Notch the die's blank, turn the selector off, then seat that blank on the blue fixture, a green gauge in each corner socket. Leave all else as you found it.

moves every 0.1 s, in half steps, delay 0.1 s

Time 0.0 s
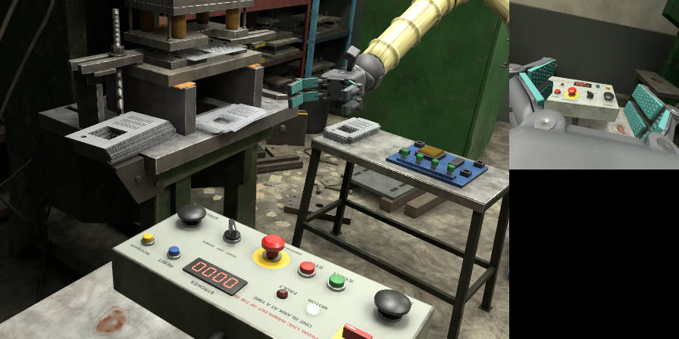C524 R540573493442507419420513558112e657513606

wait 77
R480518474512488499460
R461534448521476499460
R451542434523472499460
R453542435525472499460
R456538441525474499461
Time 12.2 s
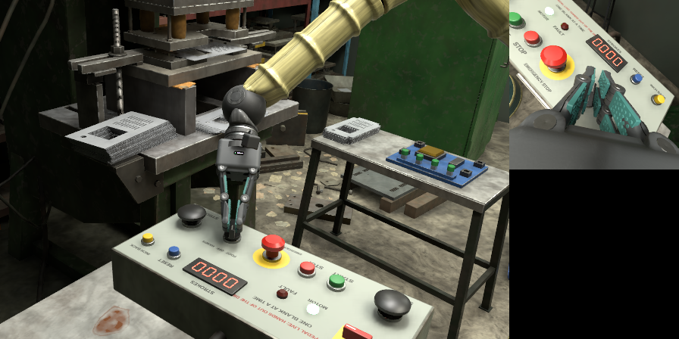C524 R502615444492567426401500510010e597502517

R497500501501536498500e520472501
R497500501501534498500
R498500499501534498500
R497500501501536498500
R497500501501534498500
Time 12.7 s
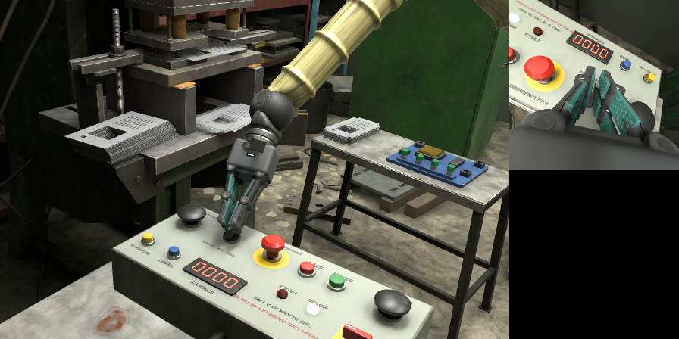C524 R502615444470567432408500540010e601497519

R497500501499530497500
R500500500498520499500
R500500500
hold
hold
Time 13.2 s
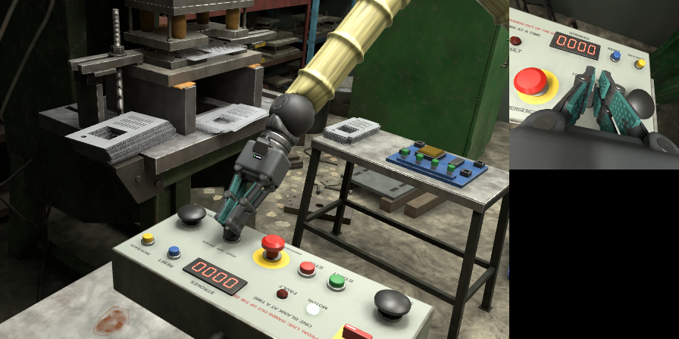C524 R501615444456567440420500560010e603496525

hold
hold
hold
hold
hold
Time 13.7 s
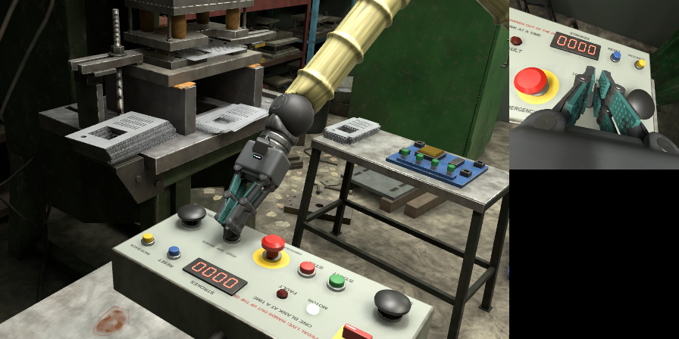C524 R501615444456567440420500559010e603496525

hold
hold
hold
hold
hold
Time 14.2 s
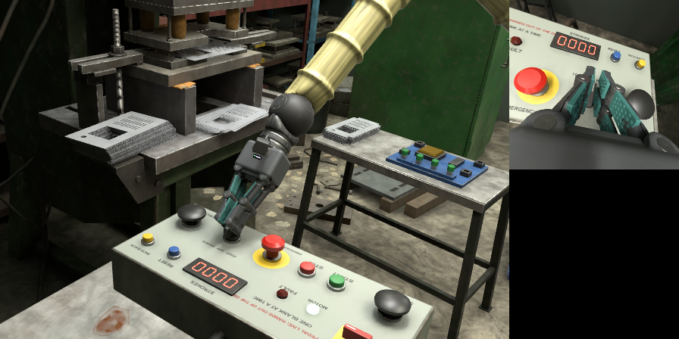C524 R501615444456567440419500559010e603496525

hold
hold
hold
hold
hold
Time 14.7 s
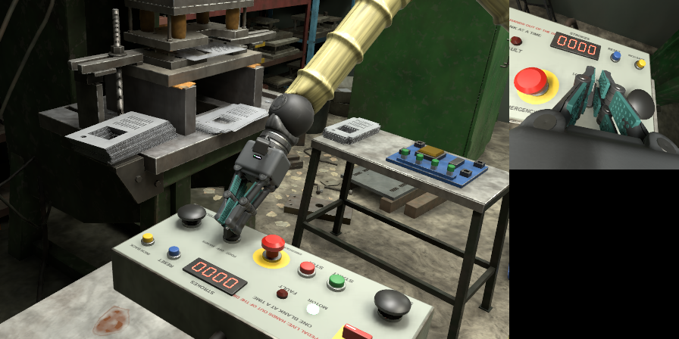C524 R501615444456567440419500559010e603496525

hold
hold
hold
hold
hold
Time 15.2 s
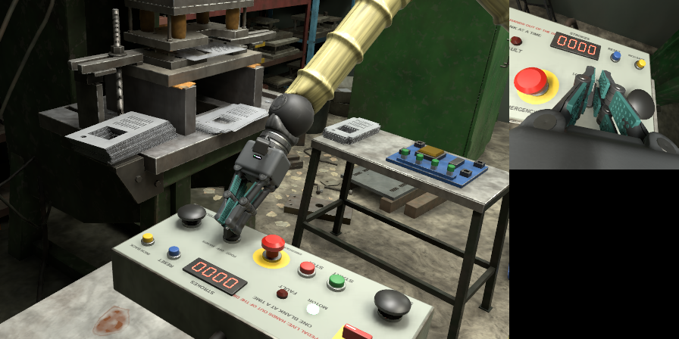C524 R501615444456567440419500559010e603496525

hold
hold
hold
hold
hold
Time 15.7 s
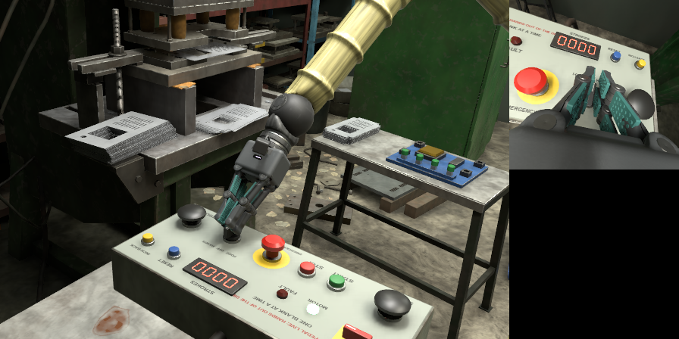C524 R501615444456567440419500559010e603496525

hold
hold
hold
hold
hold
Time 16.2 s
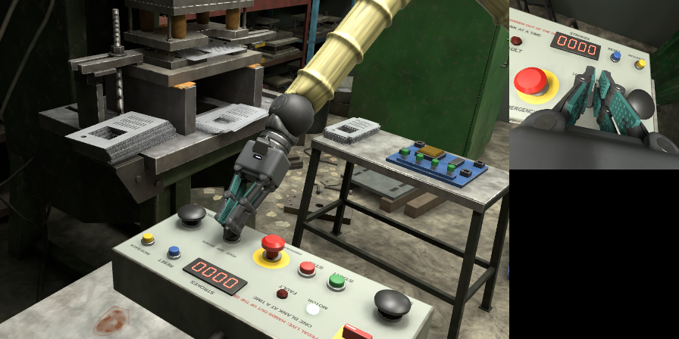C524 R501615444456567440419500559010e603496525

hold
hold
hold
R500500500500500500527
hold
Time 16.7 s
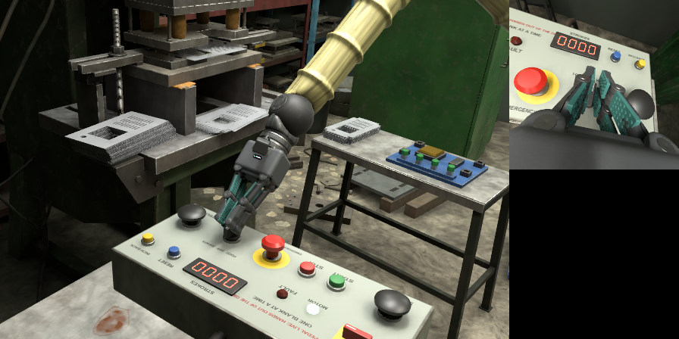C524 R501615444456567440419500559010e603496525

hold
hold
R502496501
R508470511
R517440524
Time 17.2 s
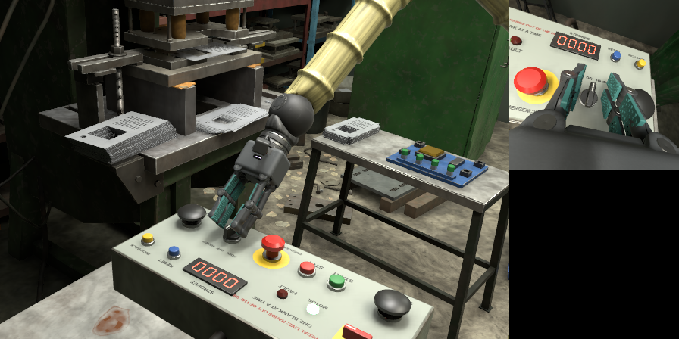C524 R501615444456567440419500559037e603496525

R522430536500504500500
R521438547499510502500
R518454561498518504500
R515468575496524507500e540498609
R514478573498524508500e529530639
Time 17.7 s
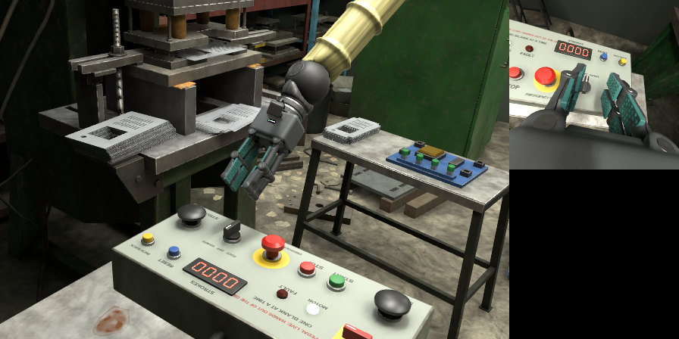C524 R506600455450566443424499565037e616484532

R512488560499520506500e518560651
R507492556497518505500e516572643
R508488563496522507500e523570625
R514482577495528509500e536568622
R515478589496532512500e542568614
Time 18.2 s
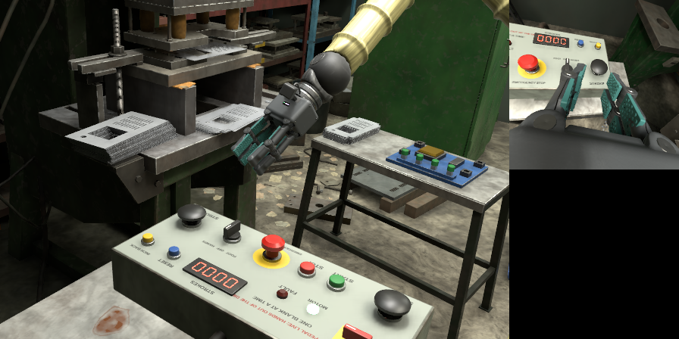C524 R510596473435561454440496580037e623498569

R514478595496534512500e546566603
R514482591495532509500e544556584
R514482591495532509500e545546570
R516480591496534512500
R516482591496534512500
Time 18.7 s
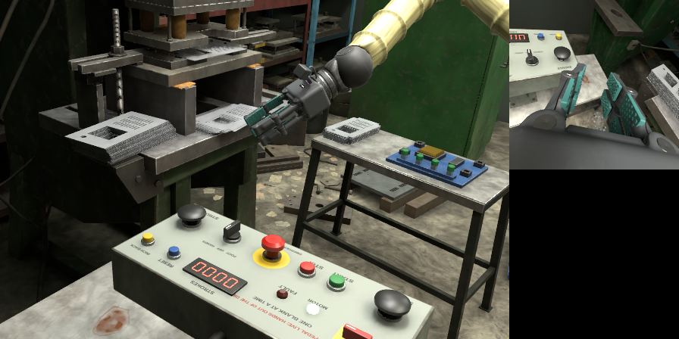C524 R514590498419552475467495594037e636514595

R515482593497534510500
R516480591497534510500
R516480590497534510500
R515480593497534510500
R516482591497534510500
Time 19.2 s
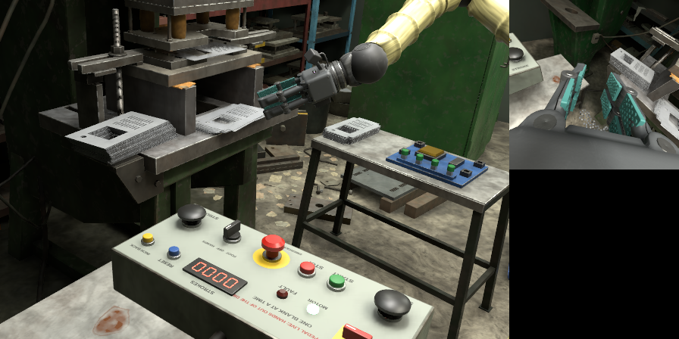C524 R519584524410543501499496600037e649521607

R516482591496534512500
R511486571498526508500
R504494531501514503500
R500498504
hold
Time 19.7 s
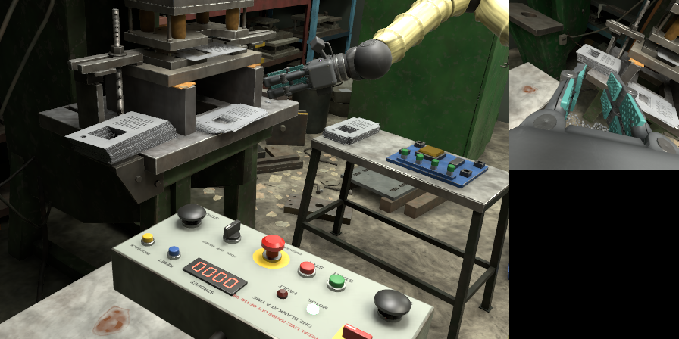C524 R522580544409537522523500597037e656525612

R499500497500500500500
hold
R498500499
hold
hold
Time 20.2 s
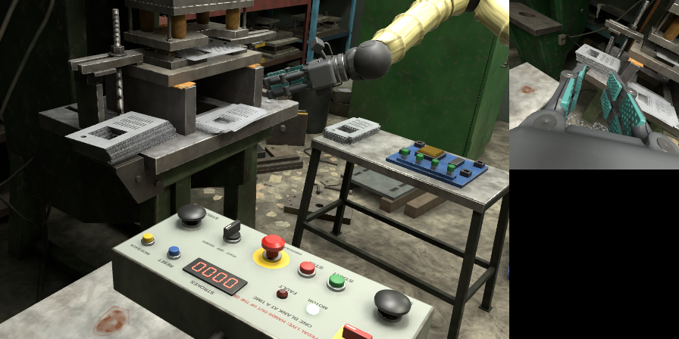C524 R522580543410537522524500597037e656525612

hold
hold
hold
hold
hold
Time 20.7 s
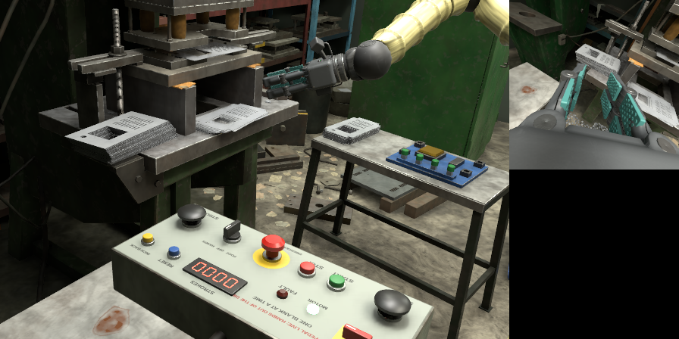C524 R522580543410537522524499597037e656524612

hold
B505500496
B516500484
B531499470
R497504505 B543498458
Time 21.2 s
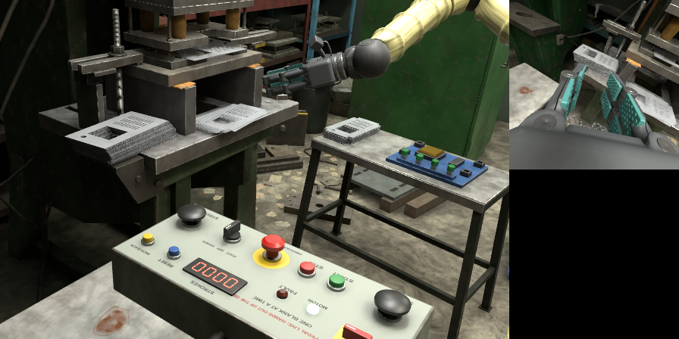C524 R522580548410536524526499597037e656524614

R499504506 B551498451
B555497449
B554498449
B546498457
B535499466
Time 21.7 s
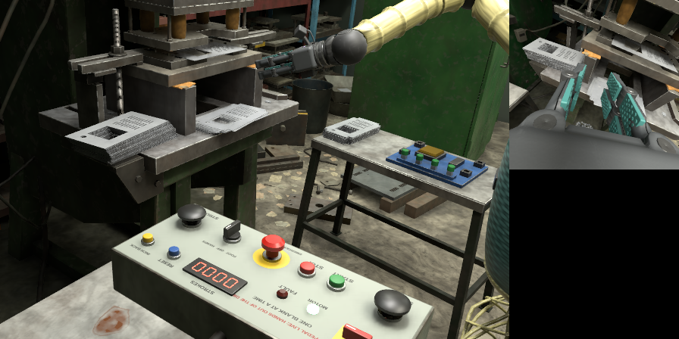C524 R518581594416537541544500590037e665525633

R503494495 B520499482
hold
R499496493
hold
hold
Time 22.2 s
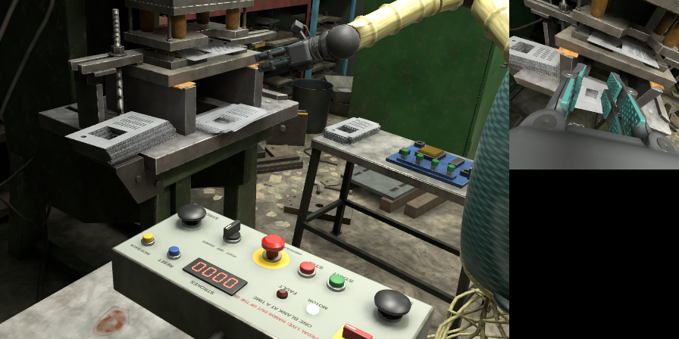C524 R519580604418536545548499588037e666524636

hold
hold
hold
hold
hold
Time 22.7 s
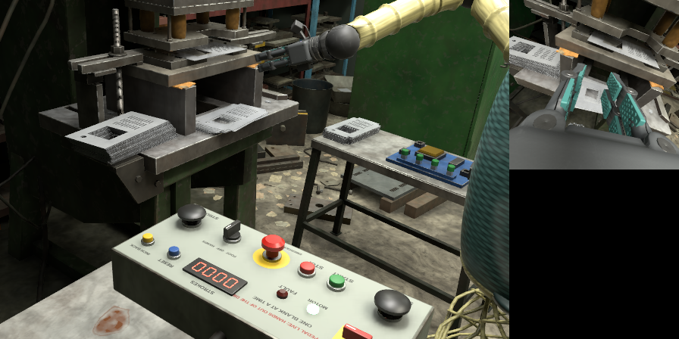C524 R519580605419537545548499588037e666524636

hold
hold
hold
hold
hold
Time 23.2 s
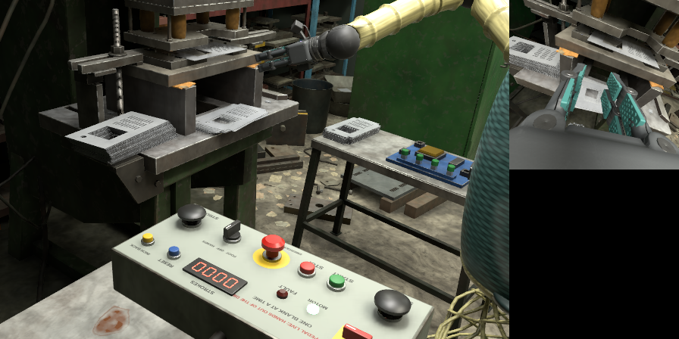C524 R519580605419537545548499588037e666524636

hold
hold
hold
hold
hold
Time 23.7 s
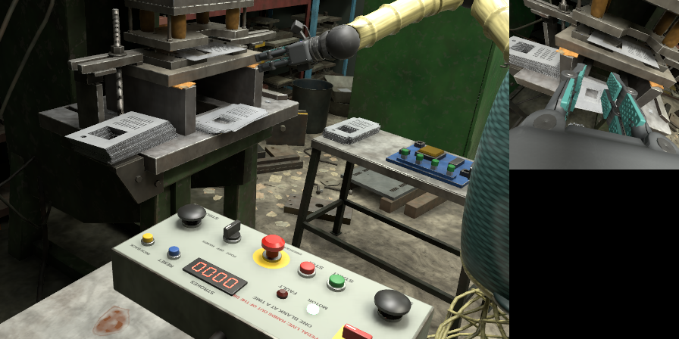C524 R519580605419537545548499588037e666524636

hold
hold
hold
hold
hold
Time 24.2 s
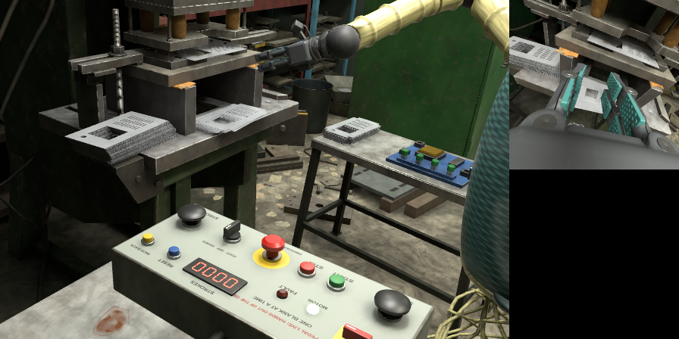C524 R519580605419537545548499588037e666524636

hold
hold
hold
hold
hold
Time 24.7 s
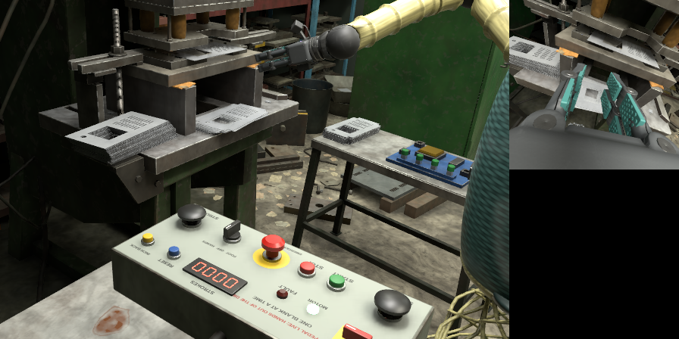C524 R519580605419537545548499588037e666524636

hold
hold
hold
hold
hold
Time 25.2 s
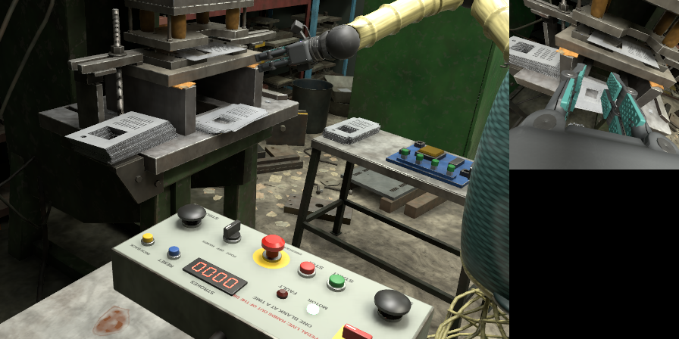C524 R519580605419537545548499588037e666524636

hold
hold
hold
hold
R486502540500504500500
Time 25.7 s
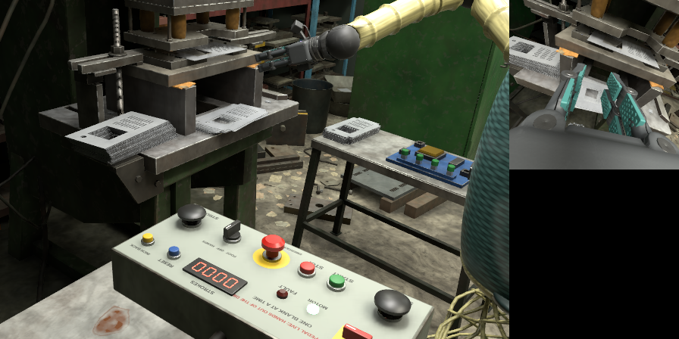C524 R519580605419537545548499588037e666524636

R473504583502508501500
R467506602502508501500
R470506602500508500500
R468504601499508502500
R466504600501508503500
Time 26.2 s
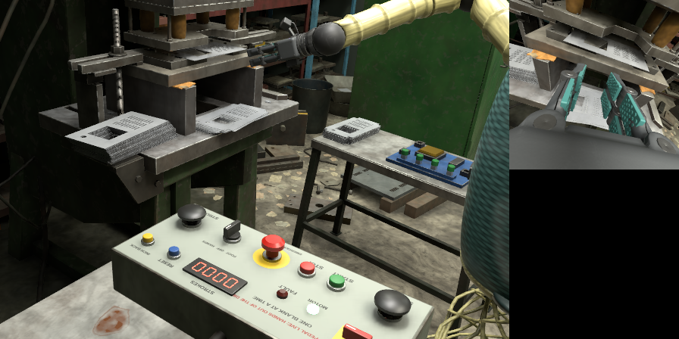C524 R513581625421536550553499585037e666527637

R460506594502508501500
R455506582502506501500
R444504565
R438504554
R444502538
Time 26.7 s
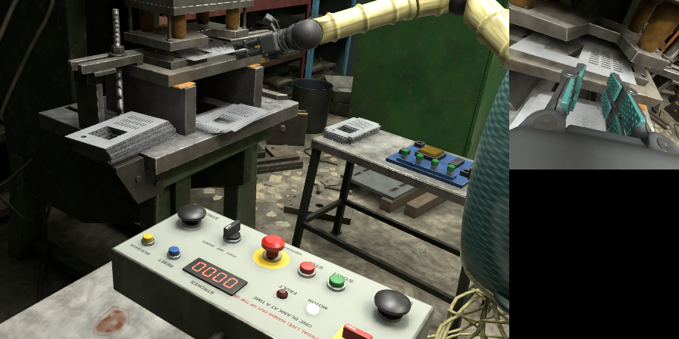C524 R501583649424535555558500581037e659531637

R455500531
R462498525
R462500525
R459502526
R459502526
